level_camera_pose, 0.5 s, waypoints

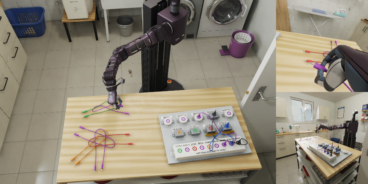R -144 1281 874, 44 89 -13, -32 2 -95, 2, tips 15 29 90, 15 48 91, 6 38 53, -9 36 47, -18 36 42. Base. Camera 1427, -2 79 61, 100 3 0
R464820469544589487468502405002t500500500i500500500m500500500r500500500l500500500 B500500500

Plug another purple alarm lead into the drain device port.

R465820468544589487468502405000t501506497i501494497 B470488500
